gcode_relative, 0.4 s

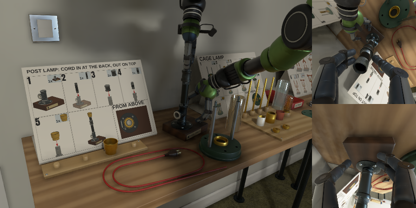R 612 -242 62, 11 41 -90, -94 -25 -23, 60, tips 0 -39 145, 12 38 147, -12 38 147. L 592 -178 282, 17 -14 -98, -73 64 -22, 38, tips 0 28 145, 12 -27 146, -12 -27 147. Base. Camera -97 335 451, 81 -46 -36, -48 -88 5

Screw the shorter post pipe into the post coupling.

T1 G91 G1 X0.0 Y0.0 Z0.0 A0.0 B0.0 C0.0 S71.6
T2 G91 G1 X-0.6 Y-1.8 Z0.2 A-0.4 B-0.2 C48.0 S37.7
